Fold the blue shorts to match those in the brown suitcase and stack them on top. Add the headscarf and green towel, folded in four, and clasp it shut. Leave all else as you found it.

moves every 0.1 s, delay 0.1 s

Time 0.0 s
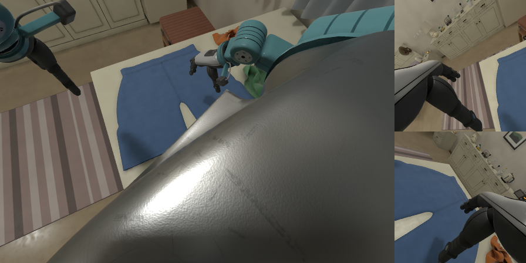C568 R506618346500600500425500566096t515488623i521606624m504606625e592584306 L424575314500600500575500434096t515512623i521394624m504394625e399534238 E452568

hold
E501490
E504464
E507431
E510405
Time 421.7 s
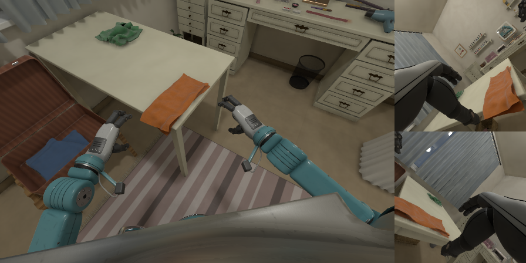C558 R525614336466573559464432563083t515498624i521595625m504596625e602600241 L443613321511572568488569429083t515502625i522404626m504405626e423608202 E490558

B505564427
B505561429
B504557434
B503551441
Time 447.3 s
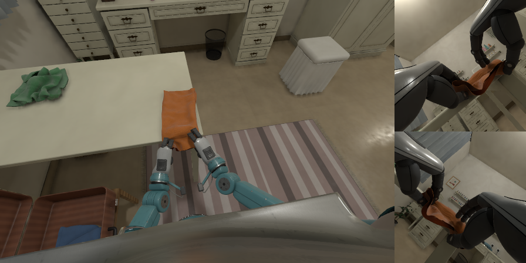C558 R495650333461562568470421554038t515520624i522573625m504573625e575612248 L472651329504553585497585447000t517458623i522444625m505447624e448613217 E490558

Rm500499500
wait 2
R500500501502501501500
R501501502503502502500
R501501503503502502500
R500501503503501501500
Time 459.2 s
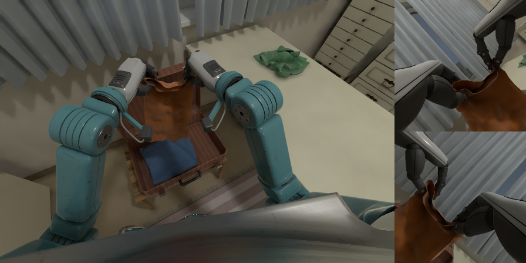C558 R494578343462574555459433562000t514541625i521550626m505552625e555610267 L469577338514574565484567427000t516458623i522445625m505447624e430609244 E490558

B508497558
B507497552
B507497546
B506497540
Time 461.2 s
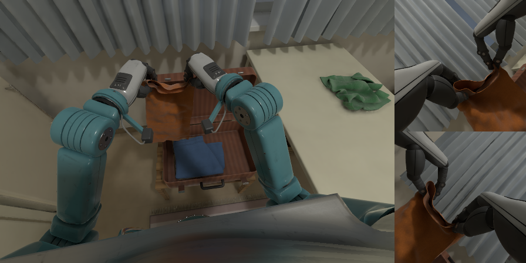C558 R494579341462575555459433562000t513541625i521550625m505552625e557612263 L469578336514574565484567427000t516458623i522445625m505447624e430611244 E490558

R500526499500500500500e501524498 L500527500499500500500e500524498
R500523500e499522501 L500523500e501523501
R500520501e498522503 L500520500e501522502
R500521500e499522502 L500521500e500523501
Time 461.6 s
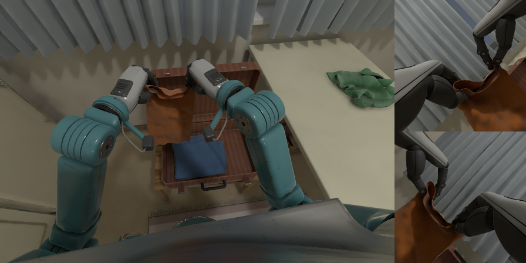C558 R495580338462575555459434562000t513541625i521550625m505552625e558613259 L469580333514575565484566427000t516458623i522445625m505447624e431612241 E490558

R500520500e498522502 L500520500e501523502
R500520500e498522503 L500520500e501523502
R500520500e498522503 L500520500e501523501
R500520499e499522502 L500519499e500523502
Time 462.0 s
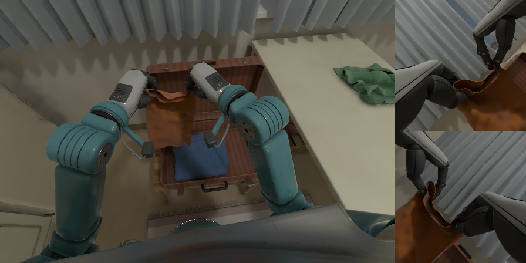C558 R495580334462575555459433562000t513541625i521550625m505552625e558613256 L470579329514575565484566427000t516458623i522445625m505447624e432612238 E490558

R500515499e496522505 L500515499501500500500e501522505
R500508499e495517507 L500508499e502517507
hold
R500499500
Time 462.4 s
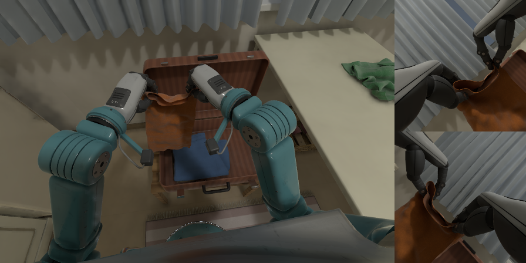C558 R496577330462575555459433562000t513541625i521550625m505552625e557612255 L471576325514574565484567427000t516458623i522445625m505447624e434611236 E490558

hold
R500501500
hold
L500500500
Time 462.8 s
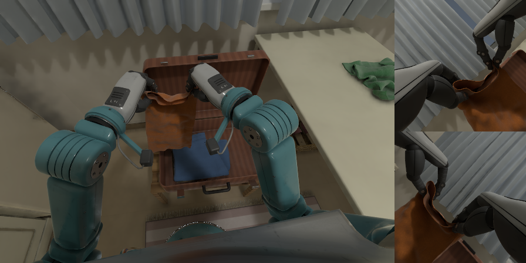C558 R496577330462575555459433562000t513541625i521550625m505552625e557612255 L471576325514574565484567427000t516458623i522445625m505447624e433611236 E490558

hold
hold
hold
hold
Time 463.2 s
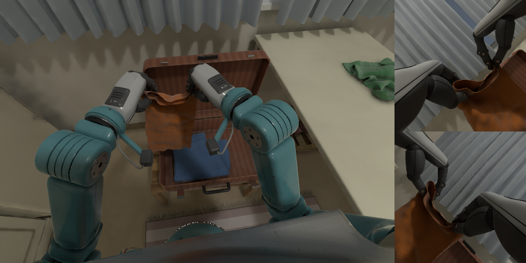C558 R496577330462575555459433562000t513541625i521549625m505552625e557612255 L471576325514574565484567427000t516458623i522445625m505447624e433611236 E490558

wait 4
R502506500e510500501 L502507501499500500500e493499499
R505511500498501499500e520500502 L505514501498500501500e486498499
R506514501498501498500e524499504 L506517501497500501500e483497500
R505514501498501498500e524498504 L505517501497500500500e484497500
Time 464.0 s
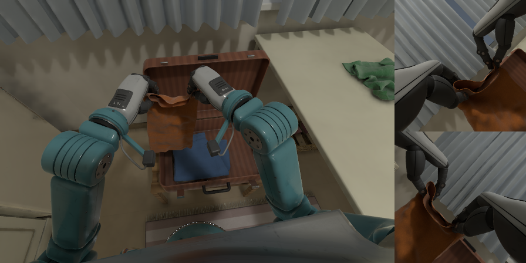C558 R497579330463575554459434563000t513541625i521550625m505552625e561612255 L472579325514575564484566427000t516458623i522445625m505447624e431611236 E490558

R506514500498501499500e522498503 L505517501497501500500
R506514500498502499500e516498499 L506516502498501501500
R505514500498501498500e509499495 L506516501497500501500
R505514501497501498500e506500494 L506516501497500500500
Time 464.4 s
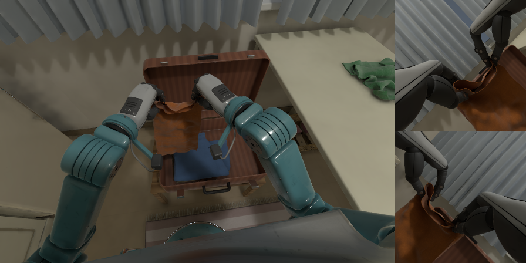C558 R500586330466578553458437566000t513541625i521550625m505552625e570611255 L474587326513578561483562424000t516458623i522445625m505447624e427611235 E490558

R506514501 L505517501497501500500
R506513500498501499500 L505517502e495500498
R505513500498502498500 L505516501498500501500e494499500
R505514500497502498500 L505516501497500501500e494498501
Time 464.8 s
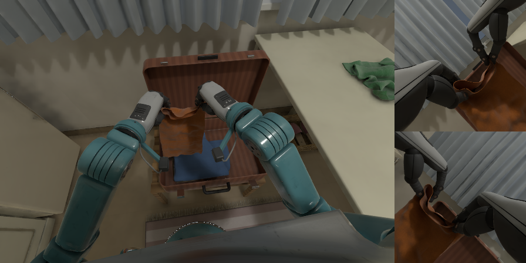C558 R502591330468580551458440568000t513541625i521550625m505552625e572611253 L477594326514580558482560422000t516458623i522445625m505447624e427611233 E490558

R505515499498501498500 L505516499497500501500e497499499
R505516497498500498500 L505517497497500501500
R504515495498500499500 L505516496497500500500
R504515495498500499500 L504515495498500500500
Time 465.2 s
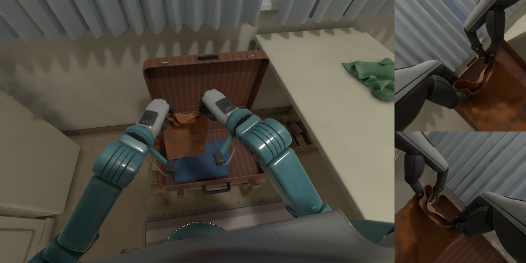C558 R504598329472583548457444571000t513541625i521550625m505552625e575611248 L479602326512583554481556419000t516458623i522445625m505447624e426611232 E490558

R504516495498500499500 L504516494498500501500
R504516495497500499500 L504517495497500501500
R504516495498500498500 L504516495497500500500
R504516495498500498500 L504516495497500500500
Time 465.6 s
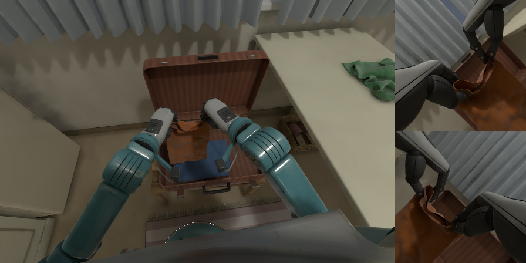C558 R506604327472585546457447573000t513541625i521550625m505552625e577611245 L480608324512585552481553418000t516458623i522445625m505447624e427611229 E490558

R504516494498500499500 L504516494498500501500
R504516494497500499500 L504515494498500501500
R503514492497500498500 L503514492497500501500
R502513490497500498500 L503513490496500501500
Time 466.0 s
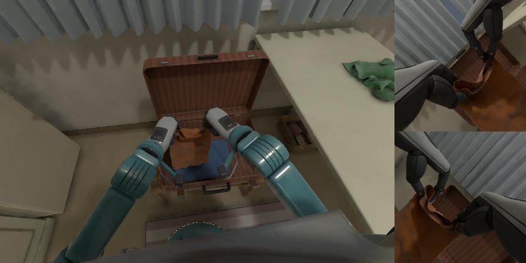C558 R508612324475587542456451575000t513541625i521550625m505552625e580610240 L482615321511587548480550415000t516458623i522445625m505447624e428612224 E490558

R501512488497500498500 L502513488497500501500
R501512489 L502512489497500500500
R501507493499500499500 L501508493498500500500
hold
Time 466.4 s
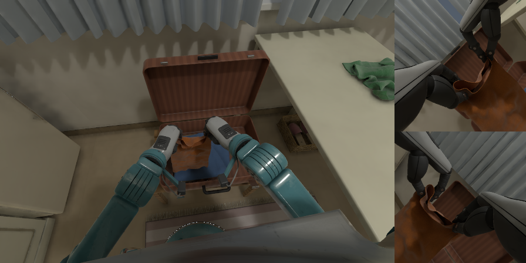C558 R509617320477589539455454576000t513542625i521550626m505552625e581610235 L483621316511589544480546413000t516458623i522445625m505447624e428612220 E490558

R500500500
hold
hold
hold
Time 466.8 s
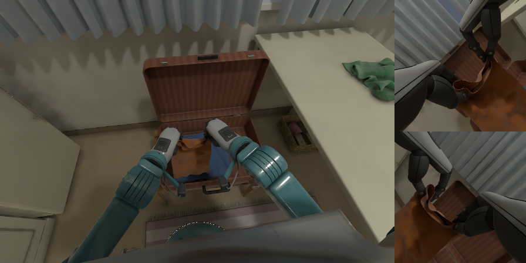C558 R509618320477589539454455577000t513542625i521550626m505552625e581610235 L483621316510589544480545413000t516458623i522445625m505447624e428612220 E490558

hold
hold
hold
hold
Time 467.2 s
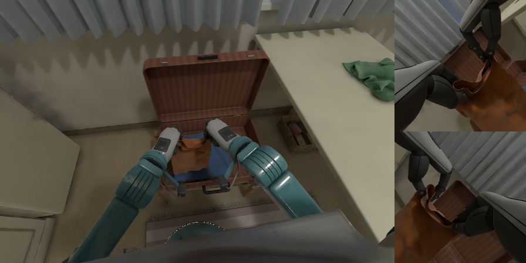C558 R509618320477589539454455577000t513542625i521550626m505552625e581610235 L483621316510589544480545413000t516458623i522445625m505447624e428612220 E490558

hold
hold
hold
hold
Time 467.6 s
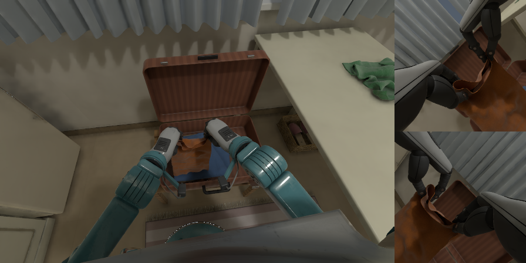C558 R509618320477589539454455577000t513542625i521550626m505552625e581610235 L483621316510589544480545413000t516458623i522445625m505447624e428612220 E490558

hold
hold
hold
hold
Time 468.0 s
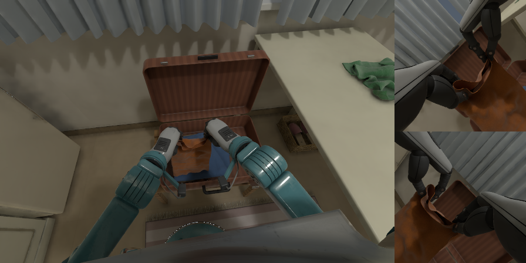C558 R509618320477589539454455577000t513542625i521550626m505552625e581610235 L483621316510589544480545413000t516458623i522445625m505447624e428612220 E490558

hold
hold
R501503504 L501503504
R502505509 L502506508
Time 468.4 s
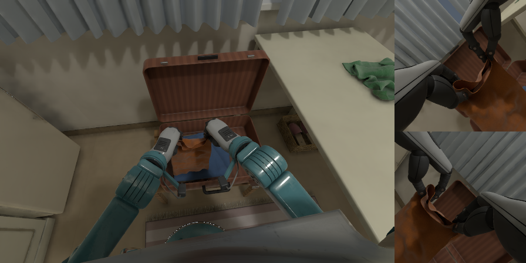C558 R509618320477589539454455577000t513542625i521550626m505552625e581610236 L483621316510589544480545413000t516458623i522445625m505447624e429612221 E490558

R503506511 L502508510
R503506510 L502507510
R501507509 L501508509
R499509508 L499509509
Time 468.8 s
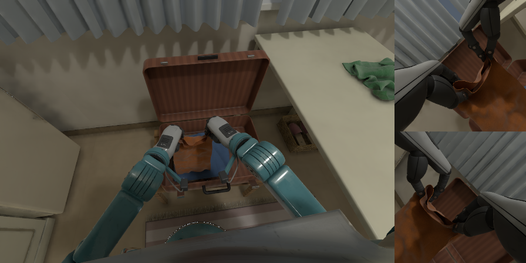C558 R510620324477589539454455577000t513542625i521550626m505552625e582610238 L484624320510589544480545413000t516458623i522445625m505447624e430612223 E490558

R498509508 L498510508
R499509508 L499509508
R499508509 L499508509e496499508
R499507510 L498507510e496499510
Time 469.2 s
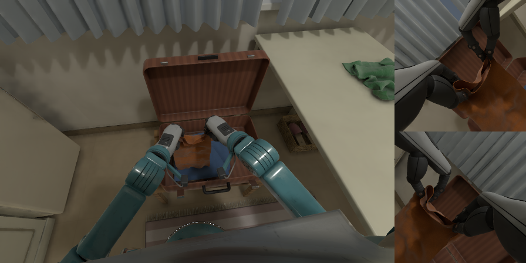C558 R509624328477589539454455577000t513542625i521550626m505552625e581610240 L484628324510589544480545413000t516458623i522445625m505447624e430612225 E490558

R498506511 L498506511e498499508
R498506511 L498505511e500499508
R498505511 L499505511e500499508
R498506510 L498506511e500499508
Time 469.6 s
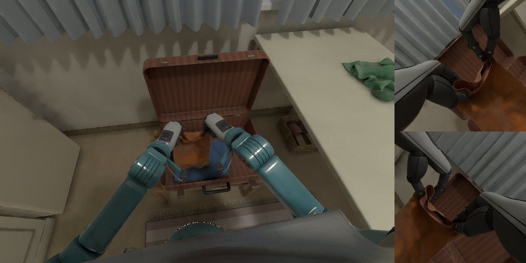C558 R508627333477589539454455577000t513542625i521550626m505552625e580610244 L483631329510589544480545413000t516458623i522445625m505447624e429612229 E490558

R498505511 L498506511e501499508
R499505511 L498506511e501499508
R499506511 L499506511e501499507
R499507510500500501500 L499507510e501499507
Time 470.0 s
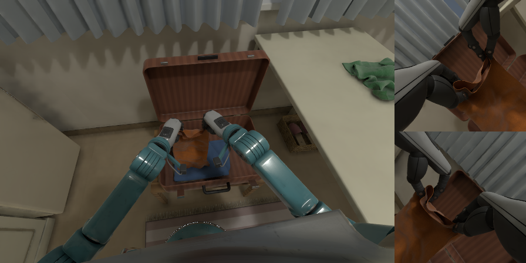C558 R508630338477589539454455577000t513542625i521550626m505552625e579610248 L482634334510589544480545413000t516458623i522445625m505447624e429611233 E490558

R498507509 L499507509e501499506
R499507510 L498507509e501499506
R498508510 L498507510501500500500e501499506
R499508510 L498508510e502499506
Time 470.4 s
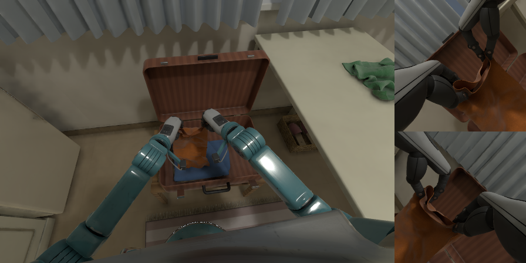C558 R507633342476589539455454577000t513542625i521550626m505552625e578610251 L481637338510589545480546413000t516458623i522445625m505447624e430611236 E490558

R499507510501500500500 L498507510e502499506
R499507509 L499507510
R498508509 L499508509
R498508510 L499508509
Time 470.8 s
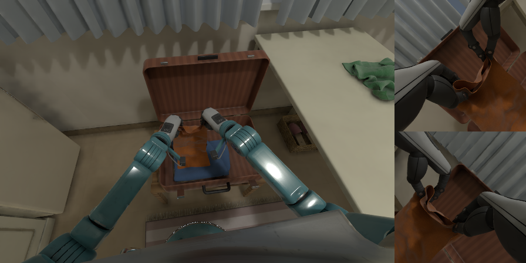C558 R506636345476589540455454576000t513542625i521550626m505552625e577610253 L481640342510589545480546414000t516458623i522445625m505447624e431610238 E490558

R499508510 L498508510501500499500
R499508509501500501500 L498508509
R498508508 L499509508
R499509508 L499509508
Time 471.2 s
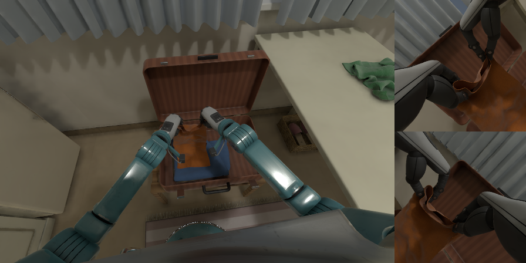C558 R506640350476588540455453576000t513542625i521550626m505552625e575610256 L480643346511588546480547414000t516458623i522445625m505447624e432610240 E490558

R499509508 L499508509501500500500
R499509509 L498508509
R499509508 L498509508
R499509508501500500500 L498510508
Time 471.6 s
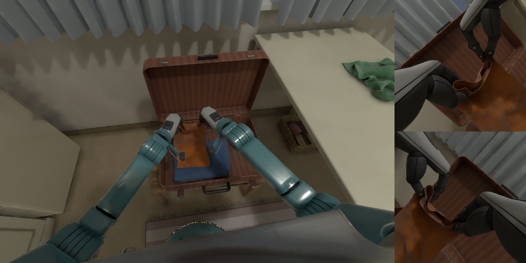C558 R505644354475588541455453576000t513542625i521550626m505552625e573610259 L480648350511588546480548414000t516458623i522445625m505447624e434609244 E490558

R499509508 L499509509
R499509509 L499509509501500500500
R498509509 L499509508
R498509508 L498509508
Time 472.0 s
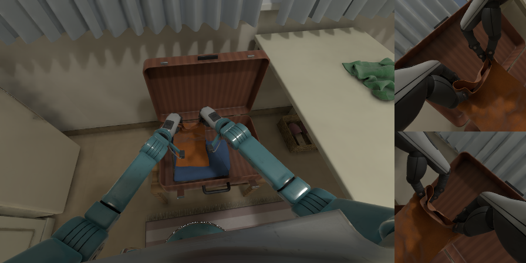C558 R505648357475588541455452575000t513542625i521550626m505552625e571609262 L479652353511587547480548415000t516458623i522445625m505447624e436608247 E490558

R499509508501500501500 L498509509
R499509508 L499509508
R499509509 L499509508501500500500
R499509508 L499509508
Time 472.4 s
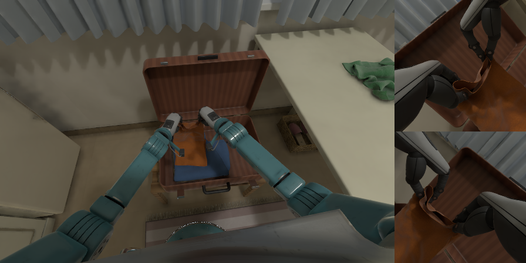C558 R504652361475587542456451575000t513541625i521550625m505552625e569609266 L479656357511587548480549415000t516458623i522445625m505447624e439607250 E490558

R499509508 L498509509
R499509508 L499509508
R499508509501500500500 L498509508
R499508508 L499508508501500500500
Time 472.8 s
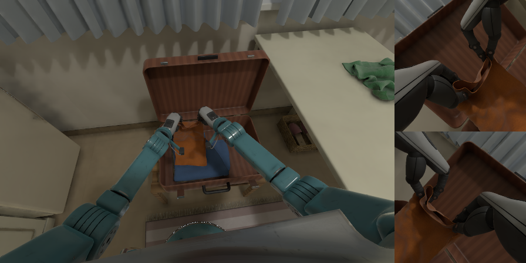C558 R503656365475587543456450575000t513541625i521550625m505552625e567608269 L478660361511587548480549415000t516458623i522445625m505447624e443605254 E490558

L499505505
R500501502
R500500500
hold
hold
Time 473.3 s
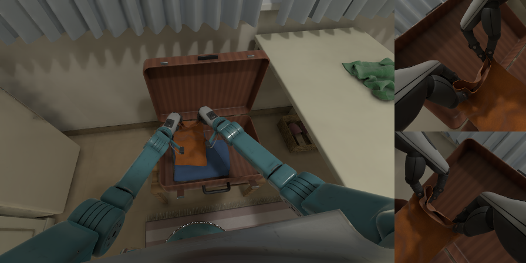C558 R503657366475587543456450574000t513541625i521550625m505552625e566607271 L478661362511587549480550416000t516458623i522445625m505447624e445605255 E490558

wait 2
R500499500 L500499500e492503501
Re504508500 Le487509500
Re506514499 Le485515499
Re506517499 Le484519499
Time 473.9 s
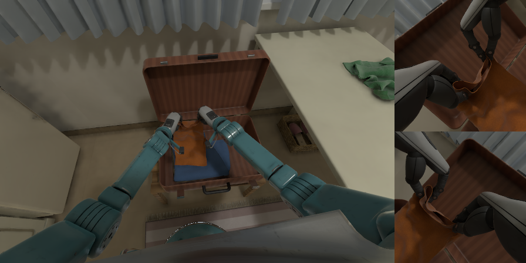C558 R503655365475587543456450574000t513541625i521550625m505552625e566607270 L478659362511587549480550416000t516458623i522445625m505447624e442605255 E490558

Re507520499 Le484521500
Re506520500 Le485521500
Re506519501 Le487520501
R500500500e505517501 L500500500e489517501
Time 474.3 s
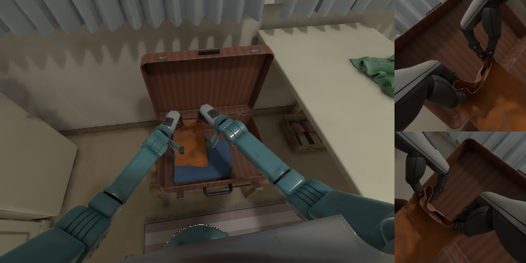C558 R504647361475587543456450575000t513541625i521550625m505552625e570609265 L479651357511587549480550416000t516458623i522445625m505447624e435607251 E490558

Re503513501 Le492513501
R499501500 L500501500
L500500501
R500500500
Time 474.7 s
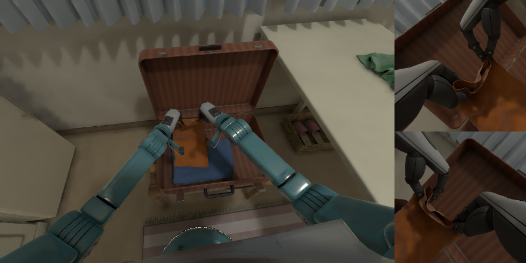C558 R504643359475587543456450574000t513541625i521550625m505552625e571608263 L479647355511587549480550416000t516458623i522445625m505447624e433606249 E490558

hold
hold
R500501500 L500501500
R500505501499503500500 L499506502499502500500
R500509502499505500500 L499511504499504500500
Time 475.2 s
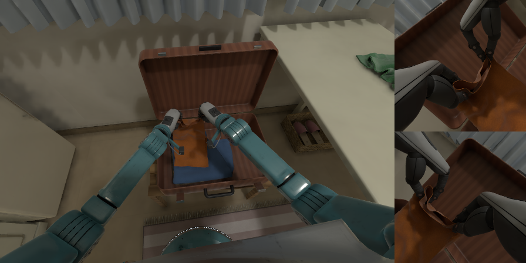C558 R504643359475587543456450575000t513541625i521550625m505552625e570609263 L479648356511587549480550416000t516458623i522445625m505447624e433606250 E490558

R499512501499506500500 L499513505499505500500
R499511500499506499500 L499513503498505500500
R500508495 L499511498
R500507489498501499500 L500509493498501500500
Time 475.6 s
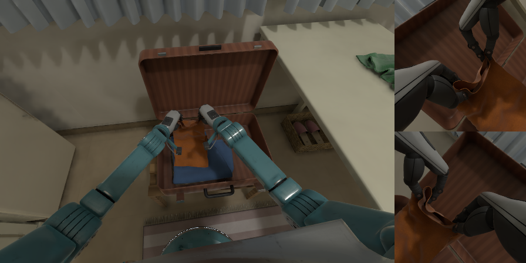C558 R504648360479588543462452579000t513542625i521550626m505552625e564610259 L479653357514588546474548416000t516458623i522445625m505447624e431604253 E490558

R501506487 L501507490
R500506487 L500507490499500500500
R500506487499500499500 L500508490498500501500
R500506487498500499500 L501507490
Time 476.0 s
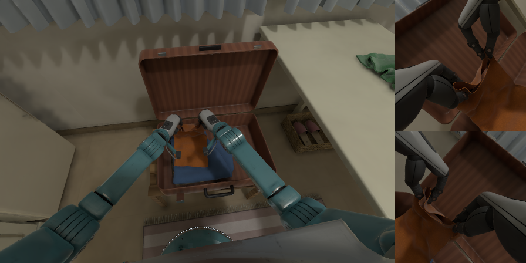C558 R504650355479588542462453580000t513542625i521550626m505552625e564611256 L479656353515588544474547416000t516458623i522445625m505447624e431605251 E490558

R500506487 L501507490
R500508488499500500500 L500507490499500500500
R501509488 L500506491
R501509488499500499500 L500507491499500500500
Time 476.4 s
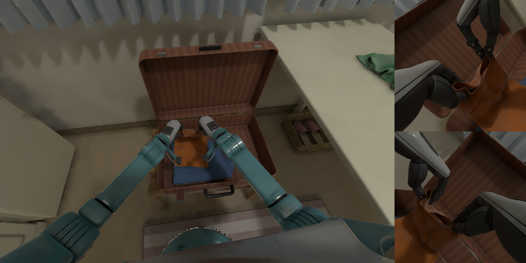C558 R504654349480589540461455581000t513542625i521550626m505552625e564612250 L479659349514589543473545415000t516458623i522445625m505447624e431607247 E490558

R500508488 L500507491
R500508489499500500500 L500506491499500501500
R500509489499500500500 L500507490
R500509488 L500507490
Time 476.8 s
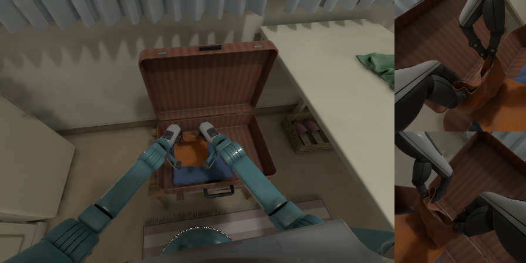C558 R505657344481590539461456581000t513542625i521550626m505552625e564613247 L479661345514590542473544414000t516458623i522445625m505447624e431608244 E490558

R500509487499500499500 L500507491499500500500
R500508488 L500507491
R500509489 L500507491
R500509489499500500500 L500507491499500500500
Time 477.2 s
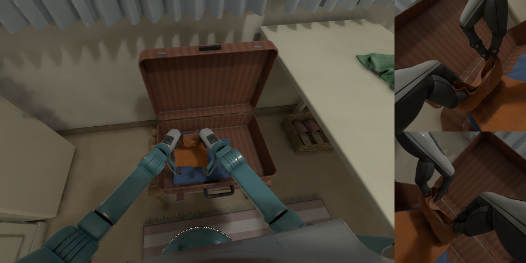C558 R505661338481590538461457581000t513542625i521550626m505552625e563613241 L479665341513590541473543414000t516458623i522445625m505447624e432609240 E490558

R501510490 L500508492
R500511491499500499500 L500509492499500501500
R500512492 L500510492
R500512492499500500500 L500510493499500500500
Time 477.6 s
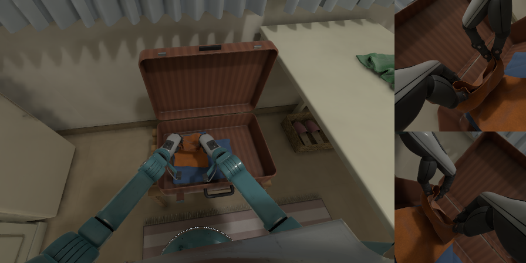C558 R505665334482591537460459582000t513542625i521550626m505552625e562613238 L479668337513591539473542413000t516458623i522445625m505447624e433610237 E490558

R500512492499500500500 L500509494498500500500
R500512492499500499500 L500509493
R500512491499500499500 L499510493
R500512491 L500510493499500501500
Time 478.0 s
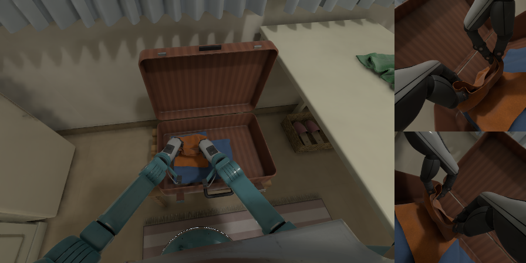C558 R505670331482591536460460582000t513542625i521550626m505552625e560613237 L479672334513592538473540413000t516458623i522445625m505447624e434611236 E490558

R500513492499500499500 L500510494e502504496
R500513494498500499500 L499510494
R500513495 L499511495499499500500
R500513496 L500511496
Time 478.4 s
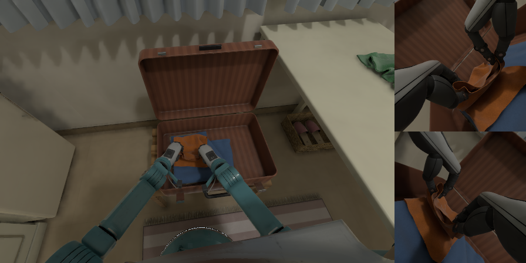C558 R505676327483592534460462583000t513542625i521550626m505552625e559613234 L479676331512592537472539412000t516458623i522445625m505447624e436611233 E490558

R500514496 L500512496499500500500
R499513496499500499500 L499511496
R500508497 L500506498499500501500
hold
